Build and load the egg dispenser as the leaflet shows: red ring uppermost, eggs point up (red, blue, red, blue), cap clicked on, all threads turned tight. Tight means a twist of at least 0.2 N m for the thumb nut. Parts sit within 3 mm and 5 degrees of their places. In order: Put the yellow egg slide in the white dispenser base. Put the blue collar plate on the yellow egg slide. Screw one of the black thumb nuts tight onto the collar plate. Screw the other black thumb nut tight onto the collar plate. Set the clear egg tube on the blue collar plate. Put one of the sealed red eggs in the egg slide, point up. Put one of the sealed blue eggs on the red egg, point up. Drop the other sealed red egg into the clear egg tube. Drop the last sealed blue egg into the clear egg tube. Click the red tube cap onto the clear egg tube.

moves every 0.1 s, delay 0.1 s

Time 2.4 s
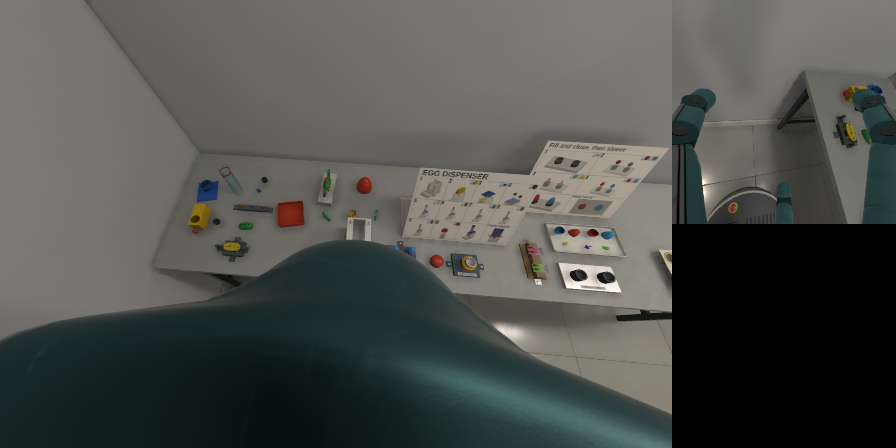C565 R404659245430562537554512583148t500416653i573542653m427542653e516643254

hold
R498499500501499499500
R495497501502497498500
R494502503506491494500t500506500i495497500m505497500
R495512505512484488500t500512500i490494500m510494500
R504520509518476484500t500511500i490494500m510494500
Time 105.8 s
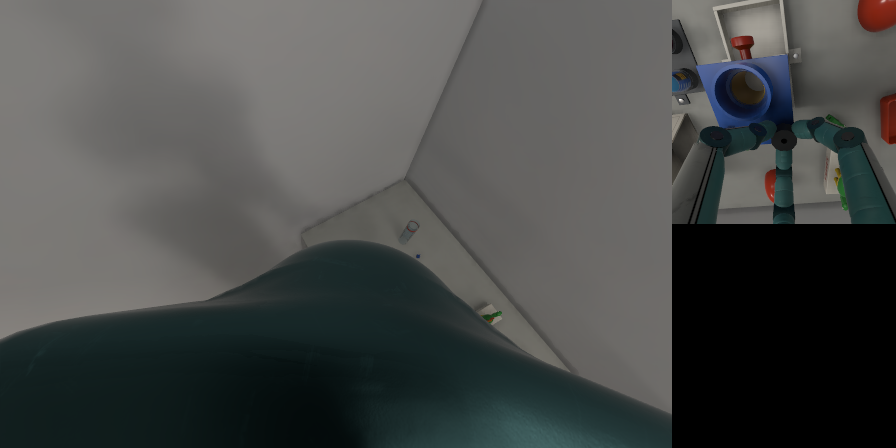C565 R602703213503600499532500595020t500482651i516509651m484509651e544633243

R501501500502554500500i478485486m522485485
R501500500502554500500i478485486m522485486
R501500500502554500500i478485486m522485486
R501501500502554500500i478485486m522485485
R501501500502554499500i478485486m522485486
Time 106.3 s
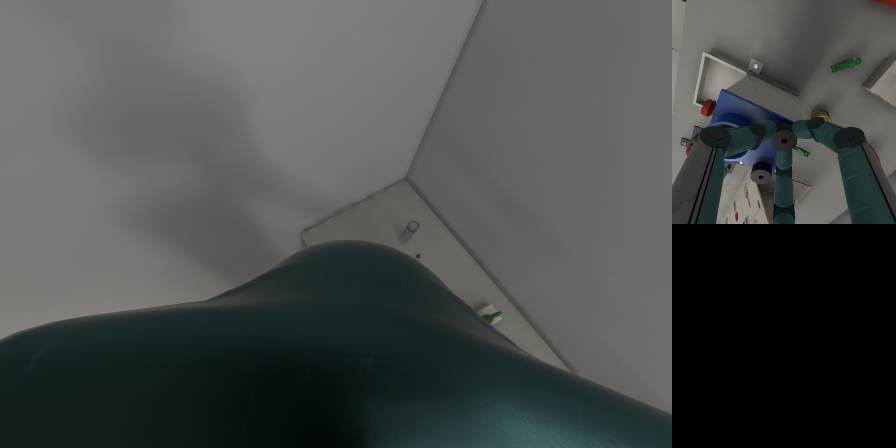C565 R602703213502600499596499527020t500482651i516509651m484509651e560620234

R501500500502555499500i478485486m522485486
R501500500502555499500i478485486m522485486
R501501500502554499500i478485486m522485485
R501501499502554498500i478485486m522485486
R501500499502554498500i478485486m522485486
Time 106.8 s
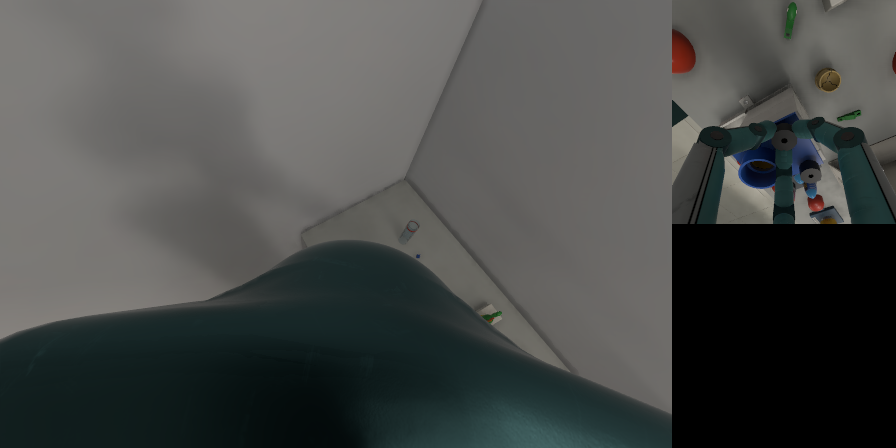C565 R601703214501600498576498435020t500482651i516509651m484509651e558619226

R501500499502555498500i478485486m522485486
R501501499502555498500i478485486m522485486
R501501499501555498500i478485486m522485486
R500500499501555498500i478485486m522485486
R500500499501554498500i478485486m522485486
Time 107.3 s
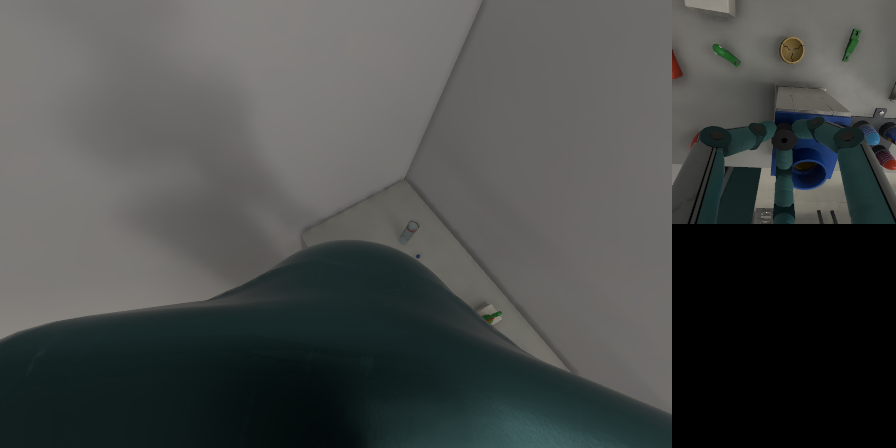C565 R602703213500600499489499401020t500482651i516509651m484509651e541631229

R500500499501555498500i478485486m522485486
R500500499501555498500i478484486m522485486
R500500499501555498500i478484486m522485486
R500500499500554498500i478484486m522485486
R500500500500553498500i478484486m522485486
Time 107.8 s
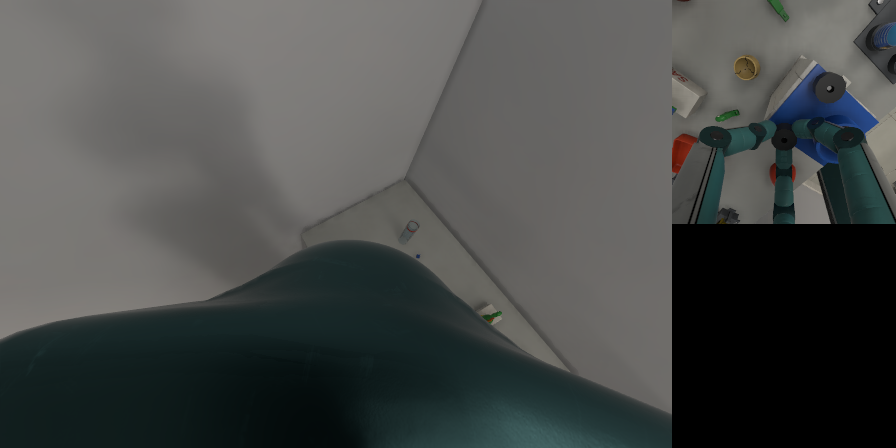C565 R602703213500600500411500455020t500482651i516509651m484509651e527639238

R500500500500551498500i478485486m522485486
R500500500500537498500i479485485m522485485
R500500500500518498500i479485486m522485485
Ri479485486m522485485
Ri479485485m522485485
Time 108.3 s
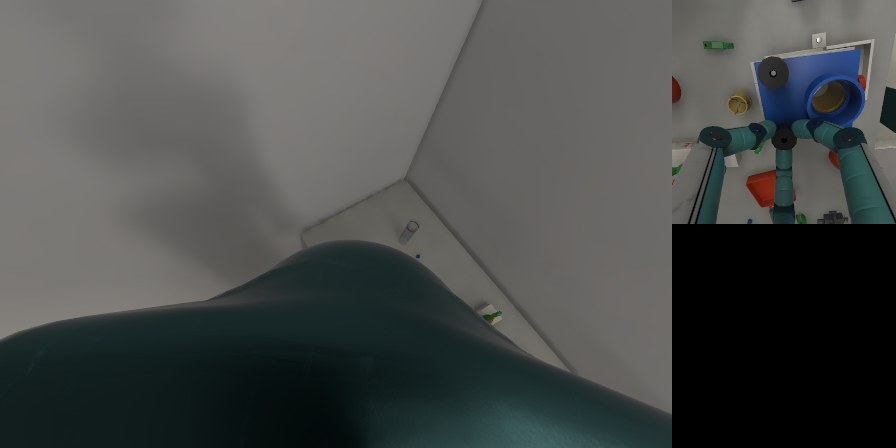C565 R602703213501600500401502515020t500482651i516509651m484509651e523641242

Rt500518490i479485486m521485486
Rt500509496i490493495m511492495
Rt500499500i500500501m500500501
R500500500500500500500i501500500m499500500
Rt500499500i501501500m499501500
Rt500499499i502501499m499501499
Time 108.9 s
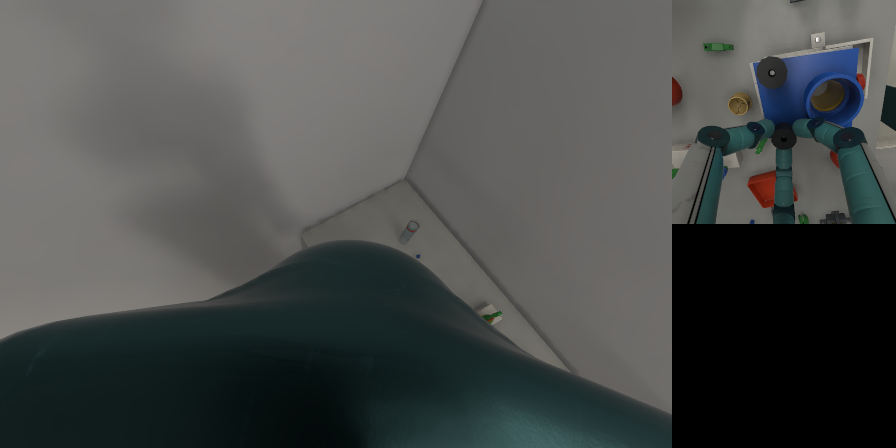C565 R602703213501600499401502515024t500480652i517510652m482510652e523641242

Rt500498499i503502499m498501499
Rt500498500
Rt500499500i503502500
R499498499i504502501
R499493499
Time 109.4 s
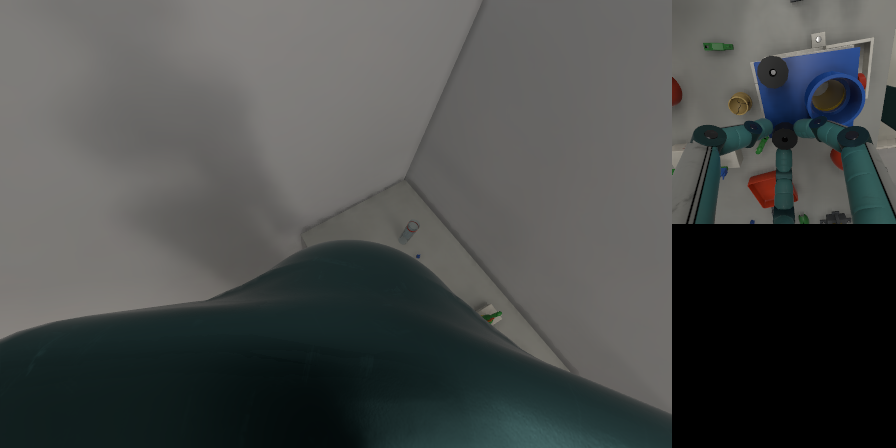C565 R602703213501600499401502515027t500478651i518511651m481511651e523641242

R500489499500493499500
R500488500500481500500t500499501i502501501m499501501
R500491500499466500500t500498501m498501501
R500495500499453501500t500498501m498501501
R501499500499445501500t500498501
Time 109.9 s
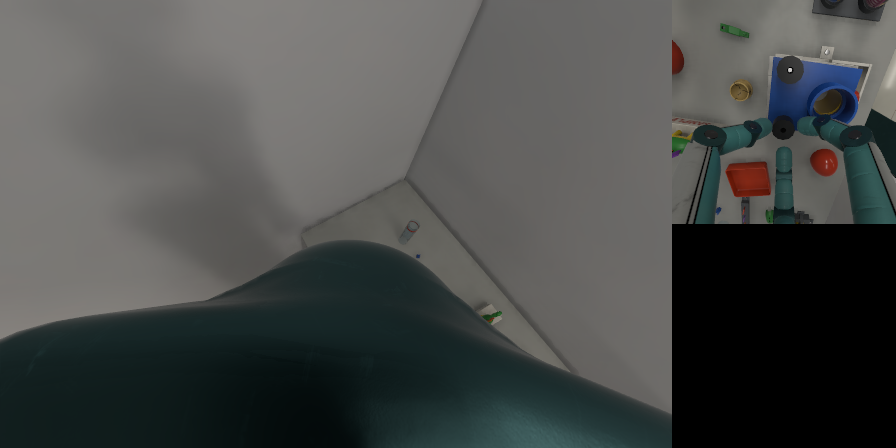C565 R601698213501600499404501471032t500476652i522513652m479512652e525640239

R502500499500442500500m499501500
R502500498500442500500
R504499498499442501500t500499500
R505499499499442501500
R505500499499442501500
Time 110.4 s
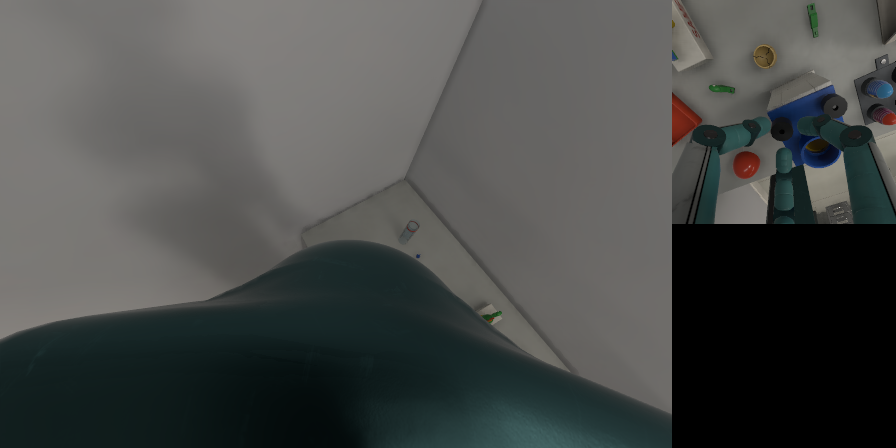C565 R603698213502600499478499403034t500474652i522513652m478513652e541632229

R504500498499443501500
R504499499499443501500
R503499500499442501500
R502499500499442501500
R501499500499442501500
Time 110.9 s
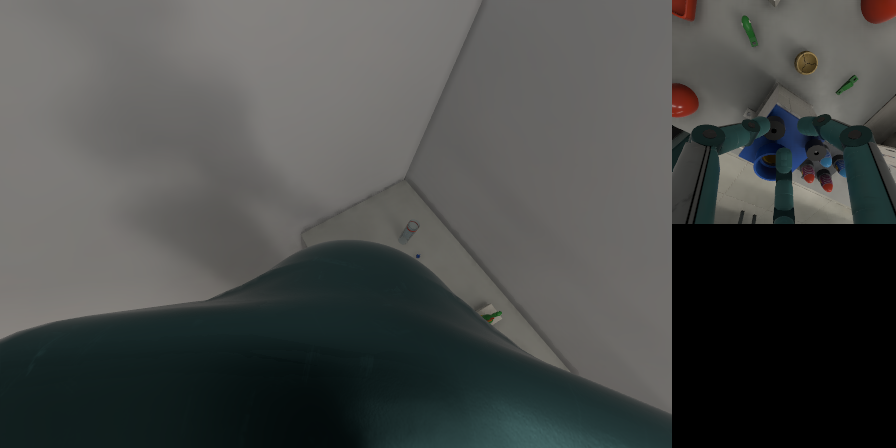C565 R604698212502600500573498432034t500474652i522513652m478513652e559617226

R501499500498442501500
R500500501498442500500
R499500501498442500500
R498500502498442500500
R498500502498442500500
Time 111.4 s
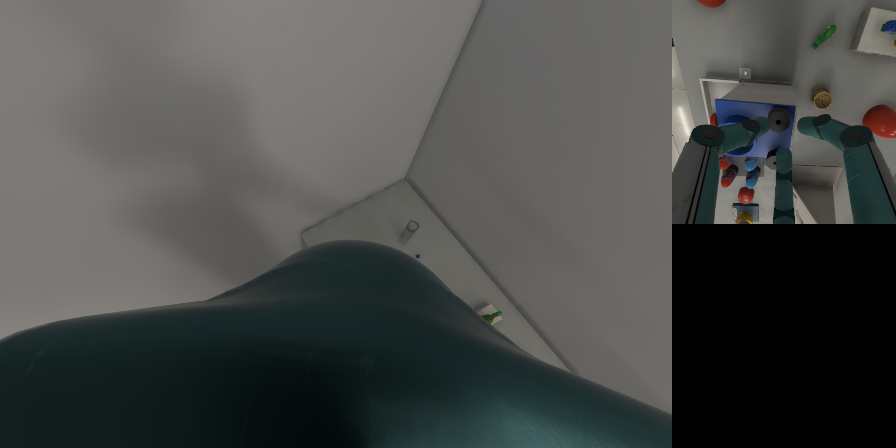C565 R604698212502600500596498529034t500474652i522513652m478513652e559621235

R496501502498442500500
R496501502498442500500
R495500502498442500500
R495500502498443500500
R495500501498442500500
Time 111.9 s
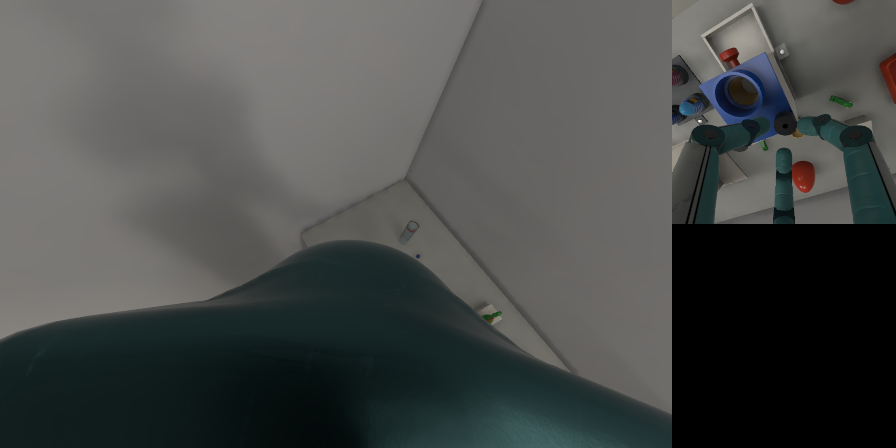C565 R602698213502600500522500597034t500474652i522513652m478513652e541635243

R498500501499442500500
R499503500499442500500
R499507500499443500500
R500510500499450499500t500505500i496498500m504498500
R501512500499461499500
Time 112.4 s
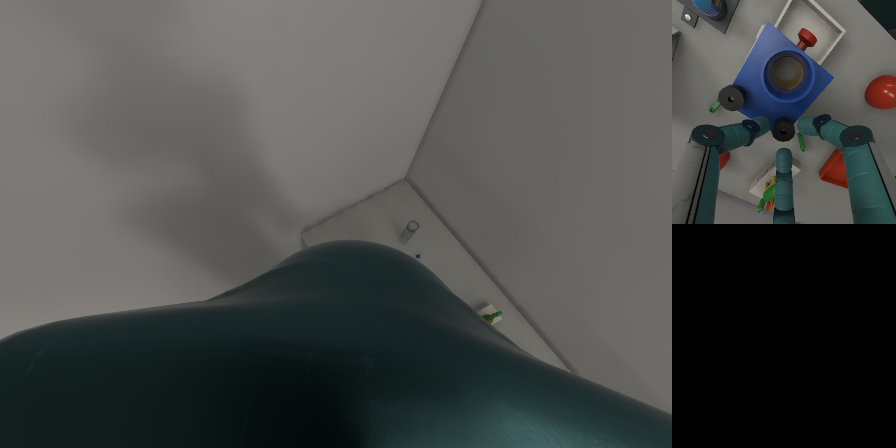C565 R602700213501600499429501571033t500475652i521512652m479512652e525641244

R500511500500476499500t500505500i496498500
R499506500500490499500t500505500i496498500m504498500
Rt500505500i496498500m504498500
Rt500501500i499499500m501500500
Rt500508496i489494494m511494494
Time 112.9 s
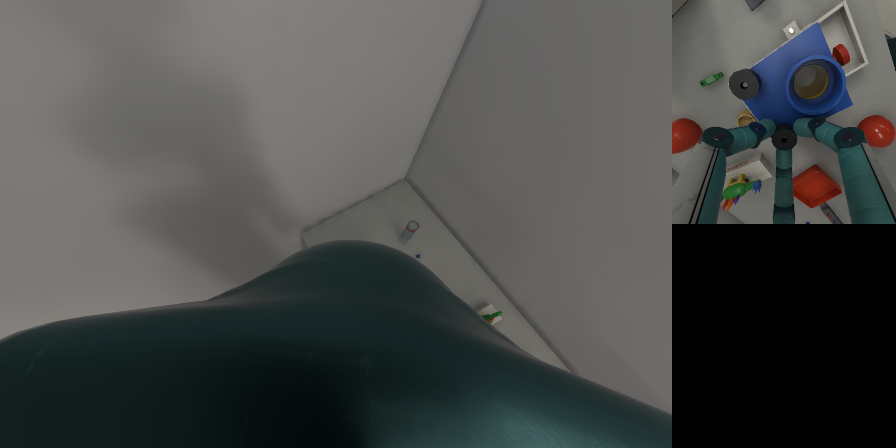C565 R602703213502600499416503554024t500481653i518510653m482510653e523641244

Rt500516491i480488487m520489487
Rt500519490i477487486m523487486
Rt500519489i477486485m523487485
R500499500500504500500t500519489i476486484m524486484
R500500501501521500500
R500500501501539500500
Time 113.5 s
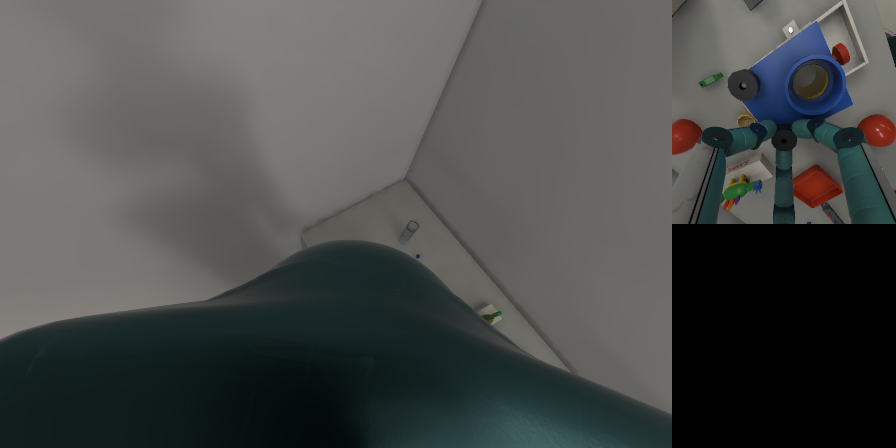C565 R602703213502600499417502556020t500482652i516509651m484509651e523641244

R500499501501549500500m524486485
R500499501501553500500
R500499501501554500500
R500499501501555500500
R500499501501555500500
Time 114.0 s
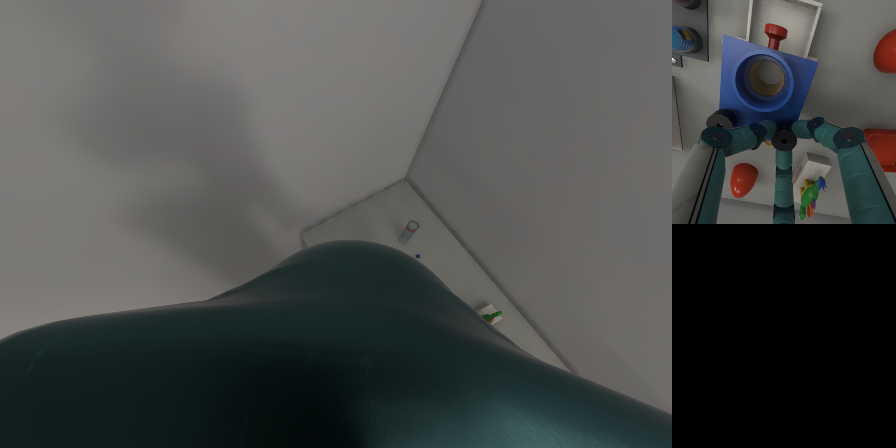C565 R601703213502600500495501600020t500482651i516509651m484509651e537636244

R501499501501554500500
R501499500502554500500
R501499500502555500500
R501499500502554500500
R501499500502554500500
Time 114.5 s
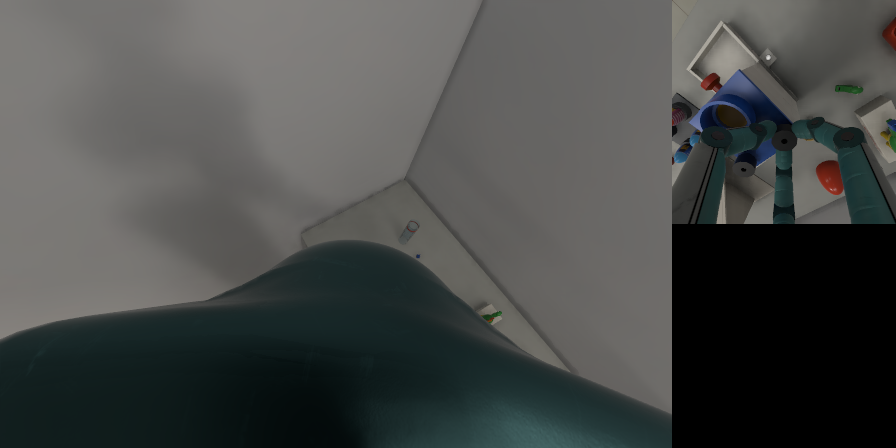C565 R602703213503600499581499559020t500482651i516509651m484509651e554625238

R501499500502554500500
R501499500502554500500
R501499500502554500500
R501499500502555499500
R501499499502555499500
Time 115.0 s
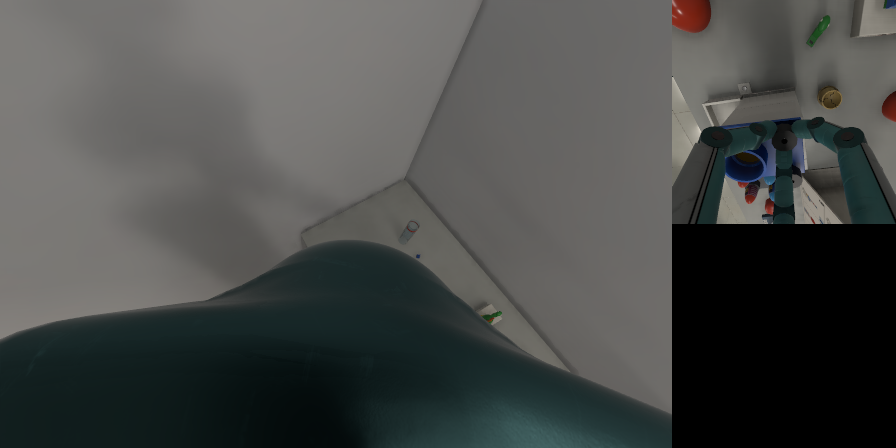C565 R601703214501600499594498467020t500482651i516509651m484509651e561616228

R501499499502554499500
R501499499502554499500
R500499499502555498500
R500500499502555498500
R500500499502555498500
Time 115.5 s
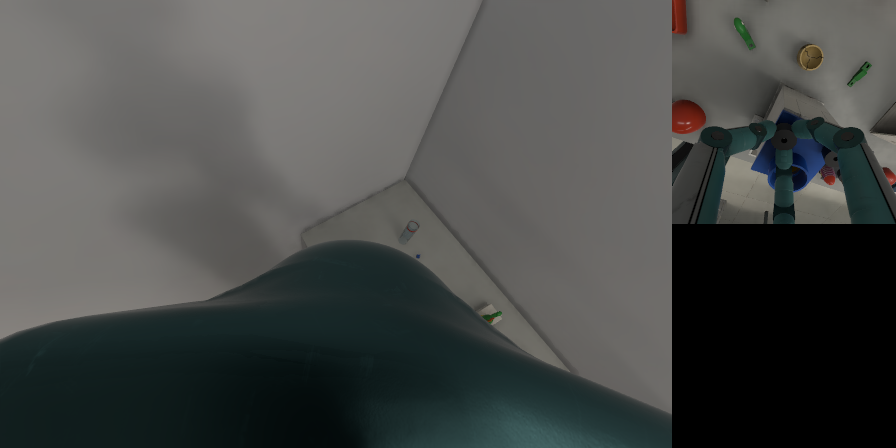C565 R601703213501600499525498403020t500482651i516509651m484509651e548627226

R500499499501555498500
R500499499501555498500
R500499499501554498500
R500499499501554498500
R499499500501555498500
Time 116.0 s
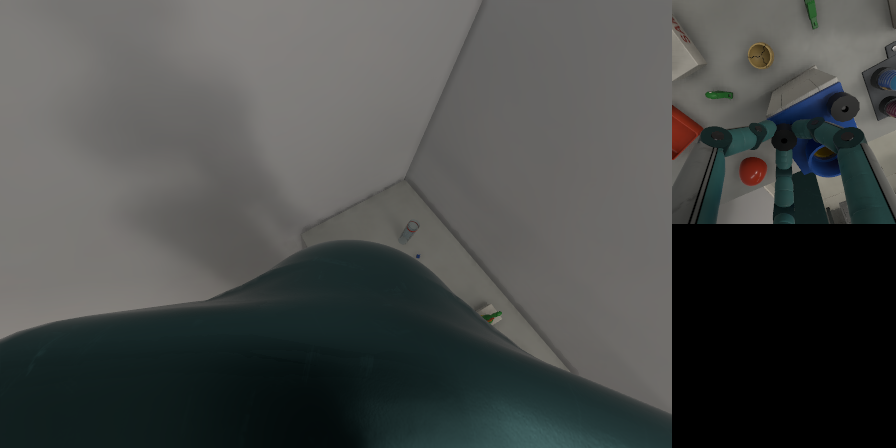C565 R602704213500600500434500425020t500482651i516509651m484509651e532637234

R499499500500554498500
R499499500500553499500
R499499500500550499500
R499499500500536498500
R500499500500516498500
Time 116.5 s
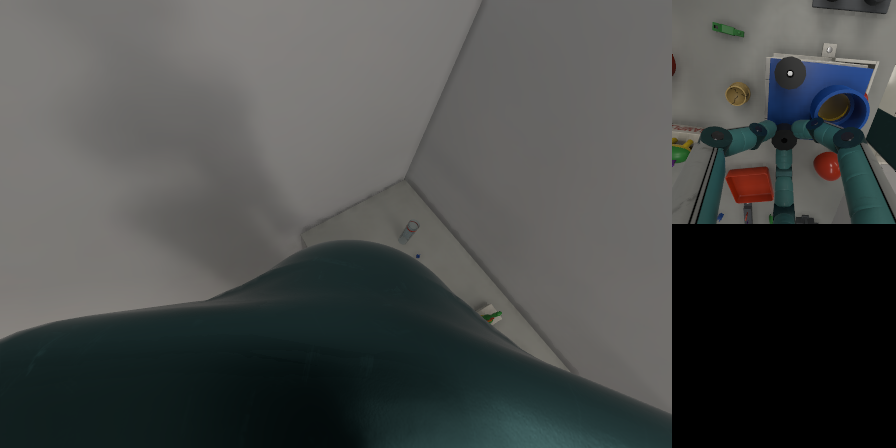C565 R602703213501600499400501507020t500482651i516509651m484509652e523641242

hold
hold
Rt500513494i484491491m516490490
R500499500501501499500t500503499i496498498m504497498
Rt500499500i501500500m499500500
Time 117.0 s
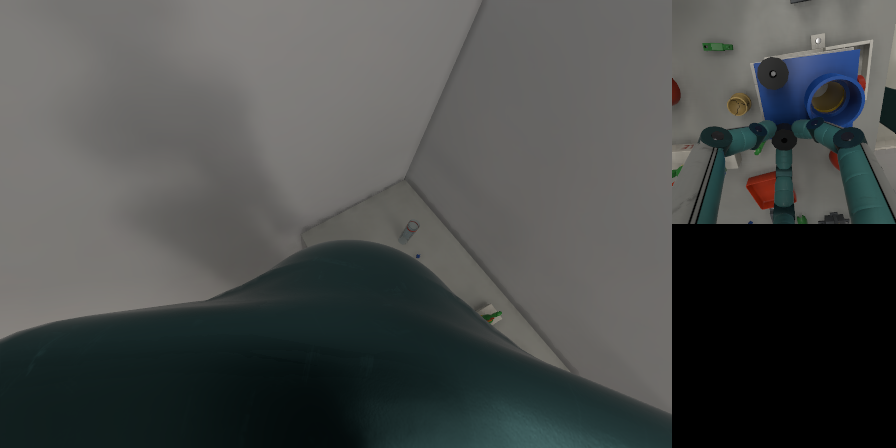C565 R602703213501600499401501514021t500482652i516509652m483510652e523641242

Rt500499500i501501500m499501500
R499500500t500498500i502501500m499501500
Rt500498499i502501499m498501499
Rt500497499i503502499m498501499
Rm498501500
Rt500499500i504502500
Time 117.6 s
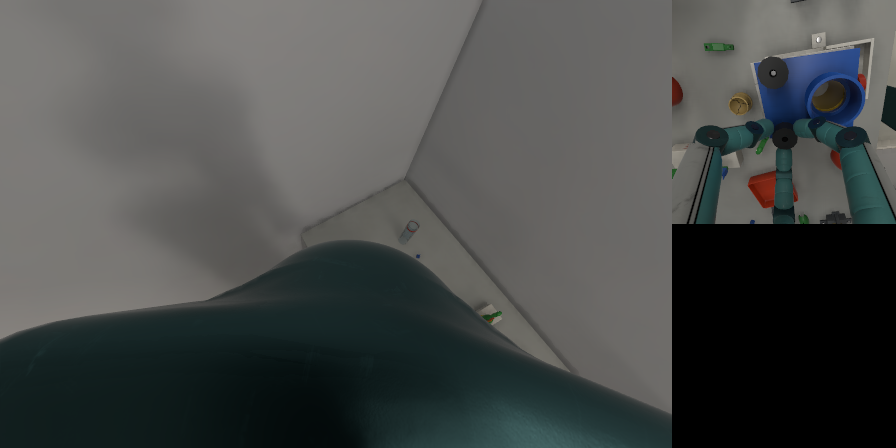C565 R602703213502600499401502515027t500478651i518510651m481511651e523641242

hold
R500499499i505503501
R500495499
R500491499500497500500i505503502
R500489500500486500500
R500490500500473500500t500499501i500500501m499501501
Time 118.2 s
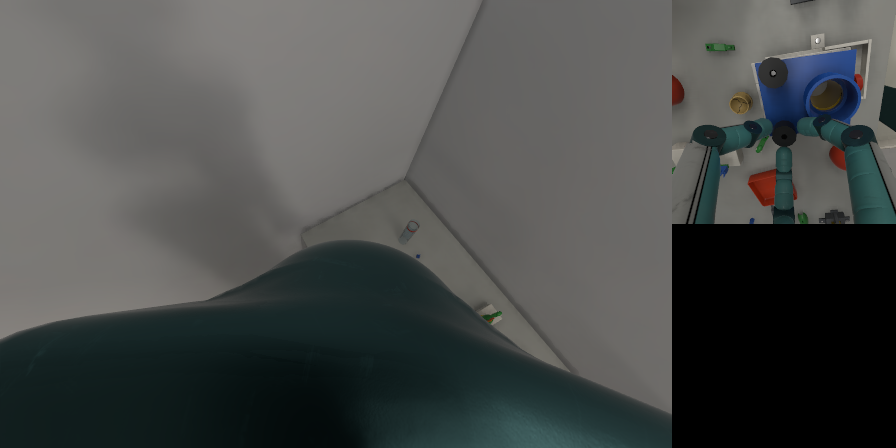C565 R602701213501600499401502511031t500477651i523513652m480512652e523641242

R500494500499458500500t500498501
R500498500499447500500t500498501m498501500
R501499499499443500500
R502499499499442500500t500499500
R504500499499442501500t500499500
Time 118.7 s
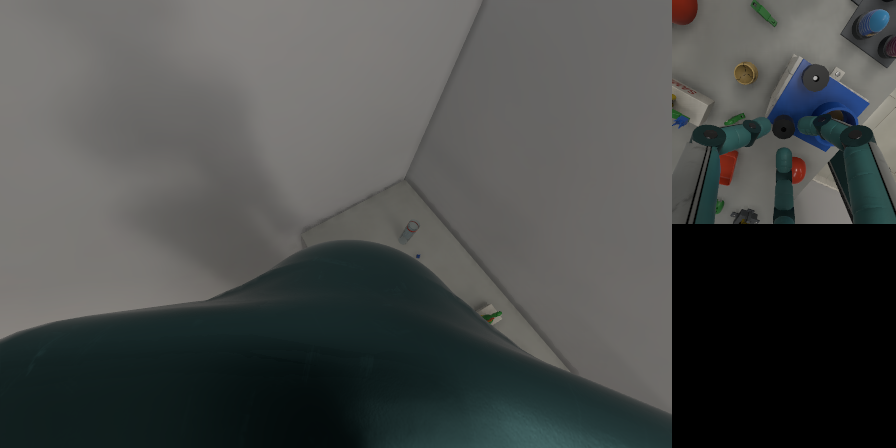C565 R602699213502600499426501433034t500475652i522513652m478513652e532637234

R505500498499442501500
R505499498499442501500
R504499499499442501500
R504500499499443501500
R503500499499443501500
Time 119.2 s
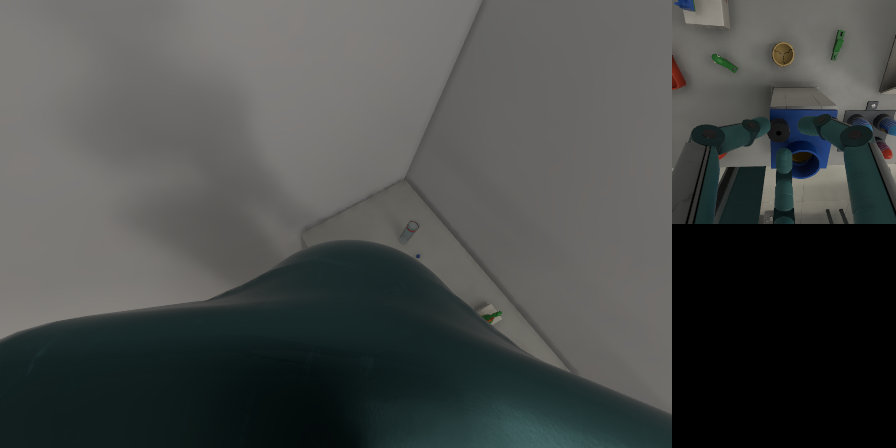C565 R604699213503600499521498402035t500474652i522513652m478513652e551624226

R502499499499442501500
R502499500499442501500
R502499501499442501500
R501500501498442500500
R499500501498442500500
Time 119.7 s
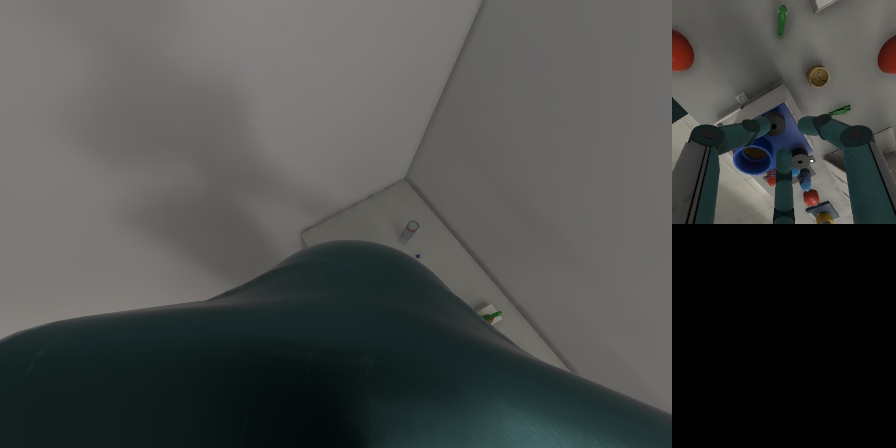C565 R605698212502600500595498469035t500474652i522513652m478513652e563615229

R498500502498442500500
R498500502498443500500
R497501502498442500500
R496501501498442500500
R495500502498442500500
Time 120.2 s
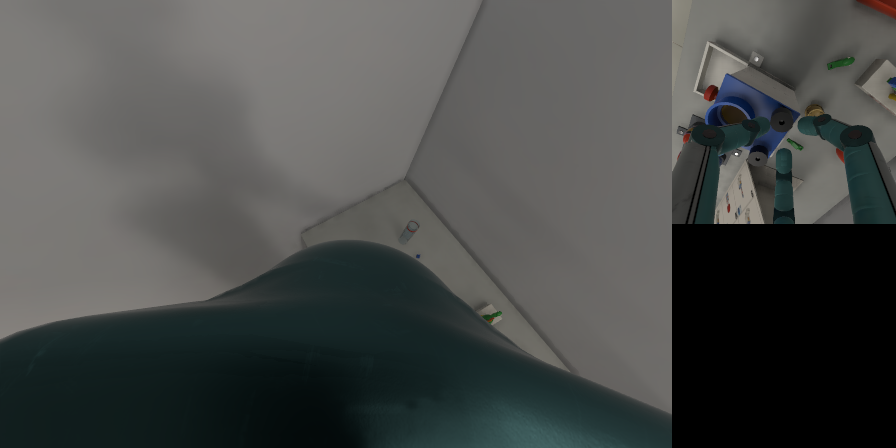C565 R604698213502600500581498559035t500474652i522513652m478513652e555625238

R495500502498442500500
R495500502498443500500
R496500501498442500500
R498501501499442500500
R500505500499443500500
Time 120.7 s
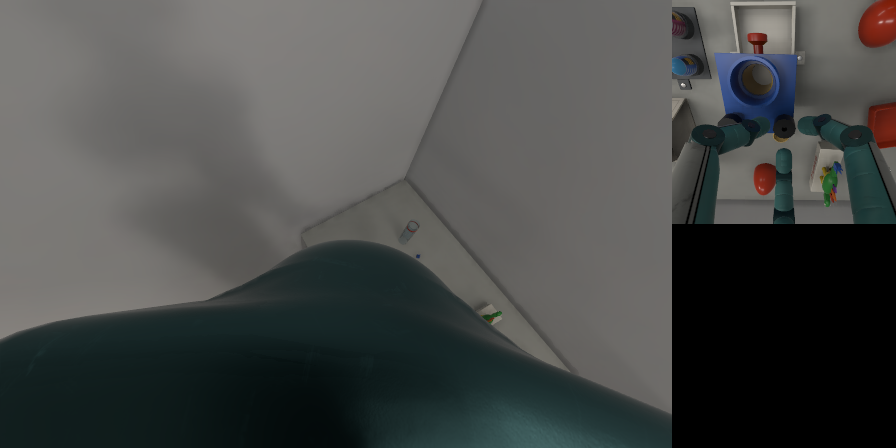C565 R602698213501600499478501598035t500474652i522513652m478513652e531639244

R500509499499446499500t500503500i497498500m502499500
R500512499499456499500t500504500i496498500m507496500
R500512500500470499500t500504500i496498500m508495500
R500508500500485499500t500504500i496498500m504498500
Rt500504500i496498500m499500500
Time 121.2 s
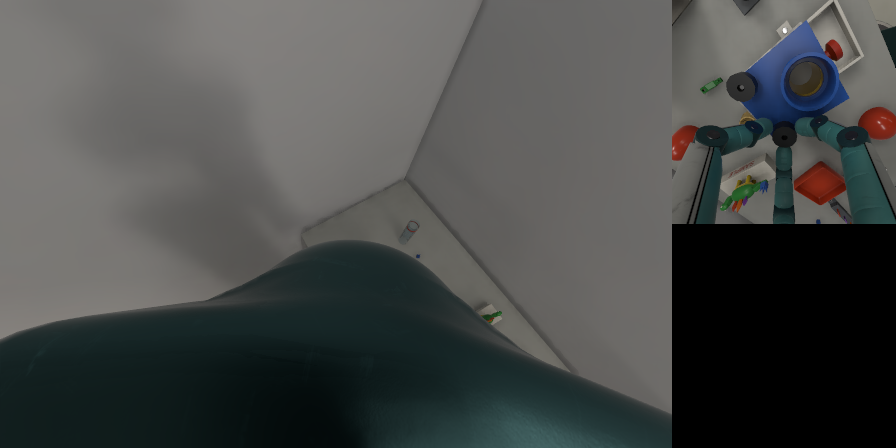C565 R602703213502600499417502555025t500479652i519511652m483510653e524641244

Rt500504500i501500500
R500500500501500500500t500504498i493496497m508495497
Rt500510495i485492492m517490492
Rt500514493i480489489m521488489
R500500500500506500500
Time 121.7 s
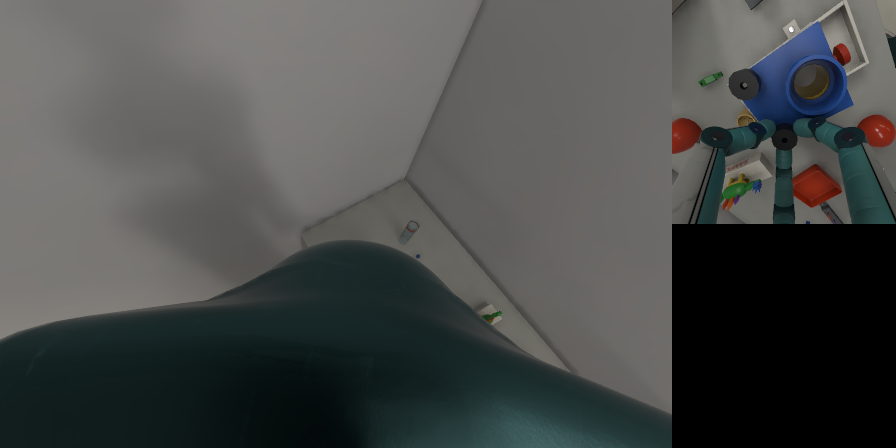C565 R602703213502600500416502554021t500482652i517510652m484509652e523641244

R499500500500523500500m519489489
R500500500501540500500i482490490
R500500500501550500500t500514493i481489489m520489488
R500500501501553500500t500516492i479488487m522487486
R500500501501554500500t500518490i476487485m525486484
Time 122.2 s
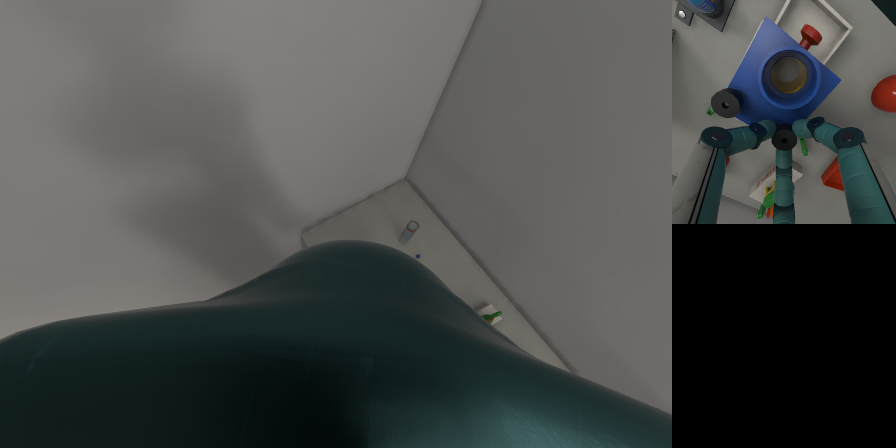C565 R602704213502600500460501591020t500482652i516509652m484509652e531639245

R500500501501554500500t500519490i475486484m526485483
R500500501501554500500
R501500501501554500500
R501500500502554500500
R501500500502554500500
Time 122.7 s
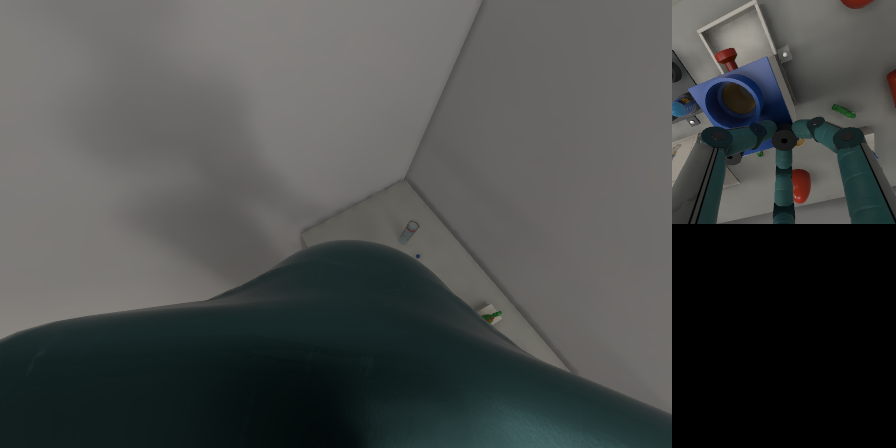C565 R602704213502600499554500584020t500482651i516509652m484509652e549630241

R501499500502554500500
R501499500502554500500
R501500500502554499500
R501499500501554499500
R501499500502554499500
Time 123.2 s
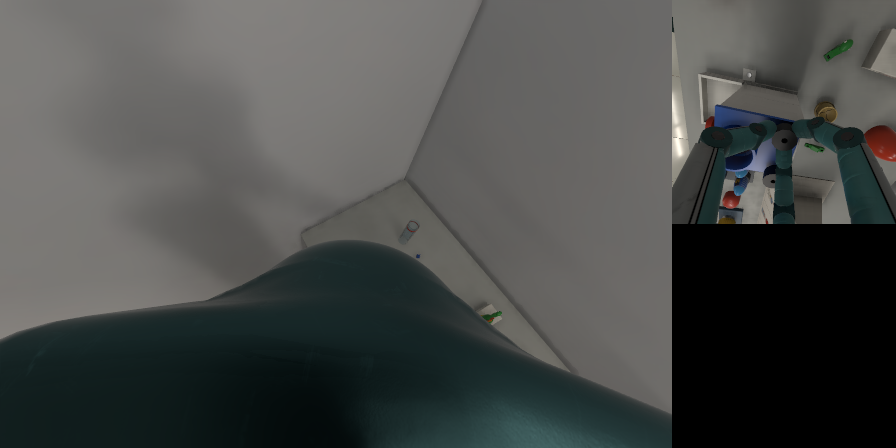C565 R601704214502600499600498503020t500482651i516509652m484509652e561618232

R501500500502554499500
R501500500502554499500
R501499499501554499500
R501499499501554499500
R500500500502554499500t500518491i479488487m523487486
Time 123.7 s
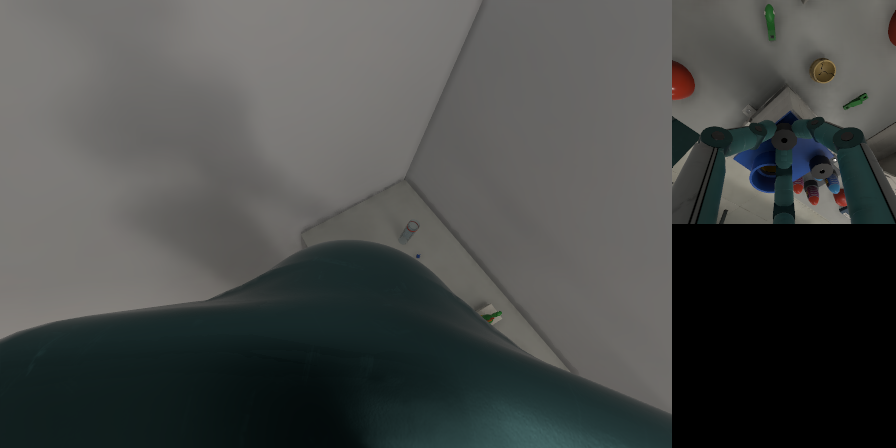C565 R602703213501600498558498419020t500481652i516509652m485509652e555622226

R500501500502554498500t500519489i476487484m525486483
R500500499502554498500
R500500499502554498500t500519490
R500500500501555499500
R500499500501554499500
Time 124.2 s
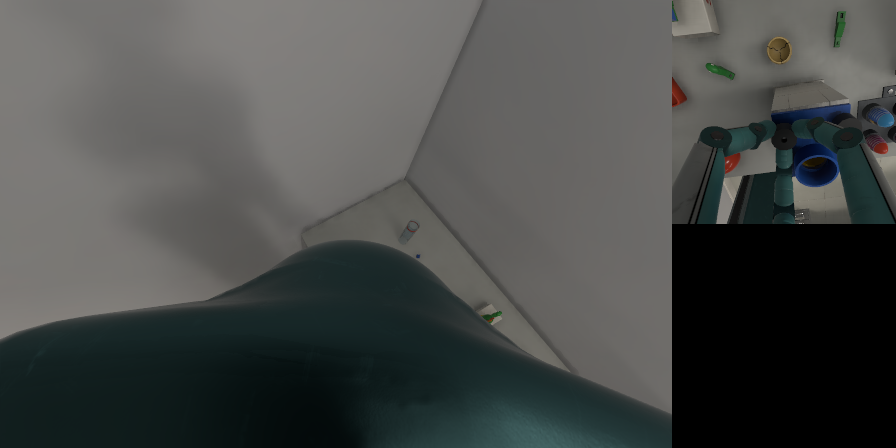C565 R602704213501600500465500406020t500482651i516509652m484509652e537634231

R500499500501554499500
R500500500501554499500
R500500500500553499500
R500499500500552499500
R500499500501549499500
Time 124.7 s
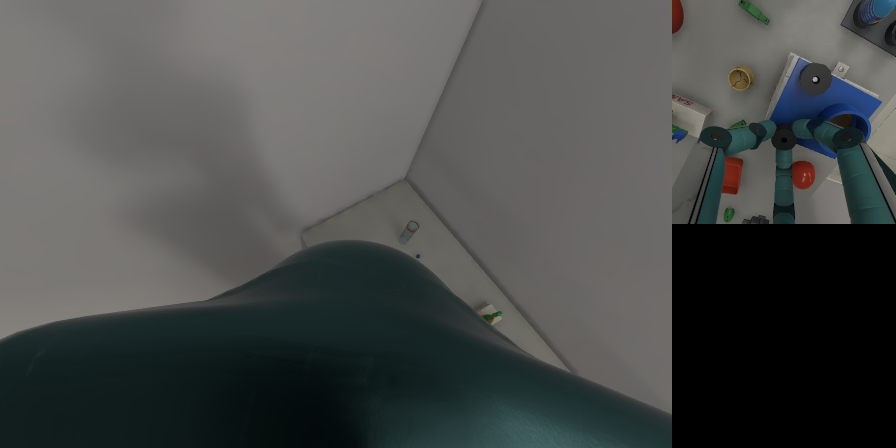C565 R602704213501600499403501476020t500482651i516509652m484509652e525640240

R500500500501534499500
hold
R500500500501503499500
hold
Rt500516492i480489488m523486486
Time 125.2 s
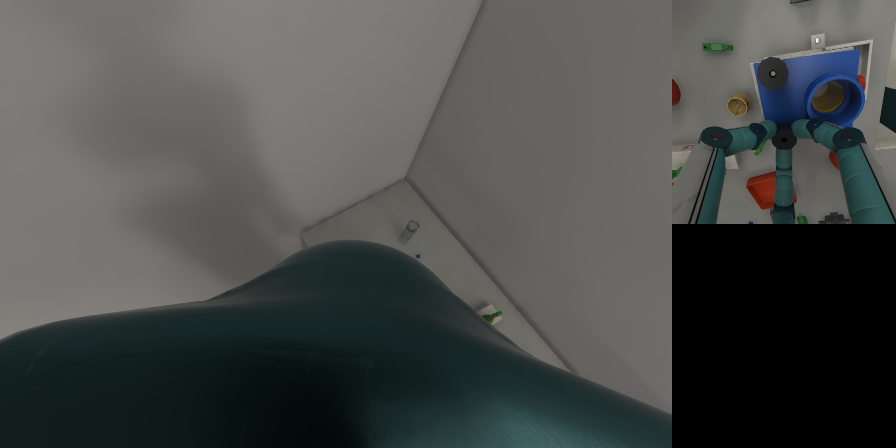C565 R602703213501600499401501514020t500482651i516509652m484509652e523641242

Rt500507497i491495495m510494495
Rt500499500i501500500m499500500
Rt500499500
Rt500499500i502501500m499501500
Rt500498499m499501499
Rt500496499i504502499m497502499
Rt500497500i504503500
Ri505503499m498501500
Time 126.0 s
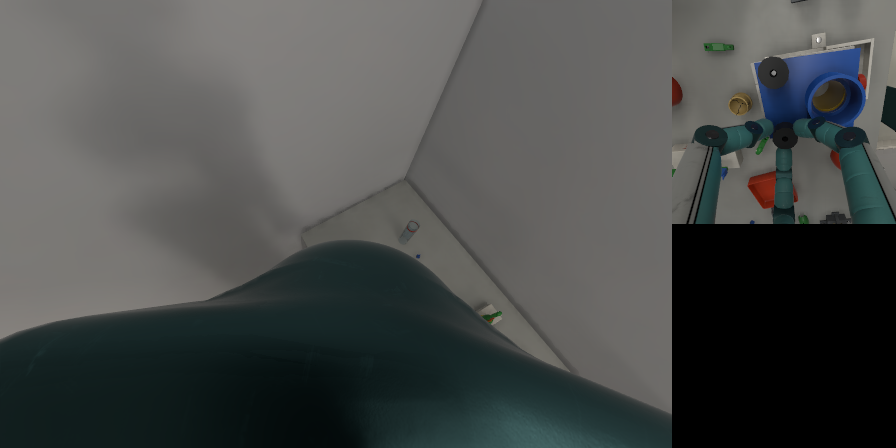C565 R602703213502600499401502515028t500477651i518510651m480512652e523641242

Ri505503500
hold
R499497499i505503501
R499493499i506503502
R499490499500491500500
R499489500500479500500i501500501m499501500
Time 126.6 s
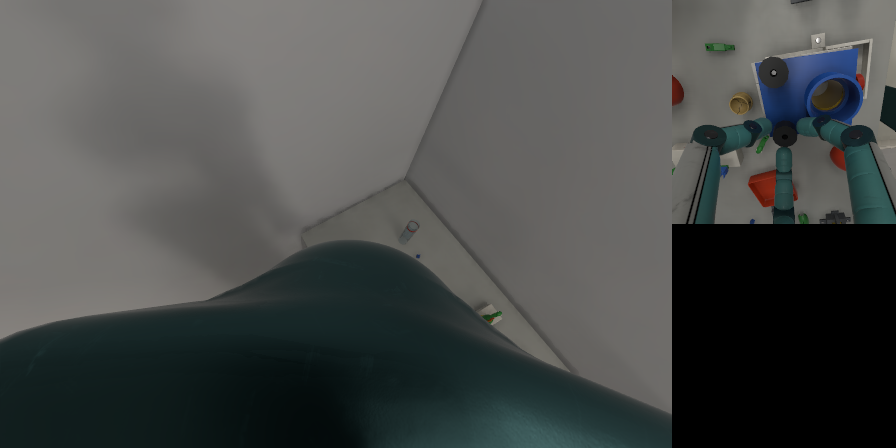C565 R602701213502600499401502514033t500477652i523513652m479512652e523641242

R500492500499463500500t500499500i499499500
R500497500499450501500
R501500500499444501500t500498500
R502500499500442500500t500499501
R502500499500442500500t500499501
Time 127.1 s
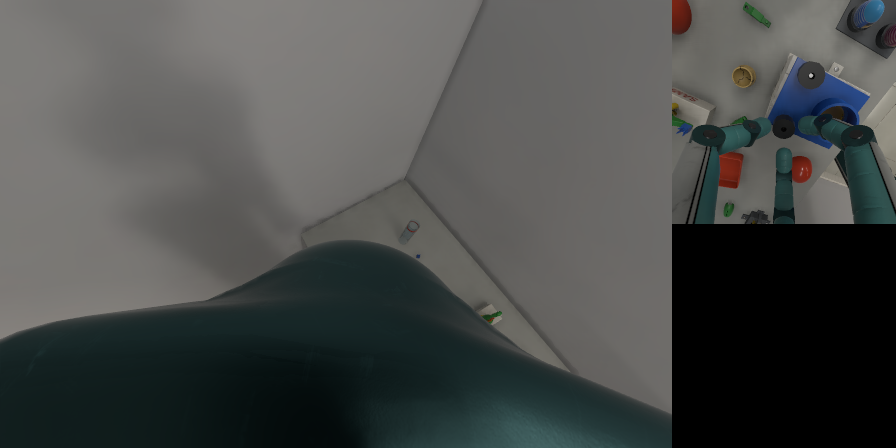C565 R602699214502600499420500440034t500475652i523513652m478513652e531638235

R503499498499442501500
R504499499499442501500
R504499499499442501500
R504500499499442501500
R503500499499442501500
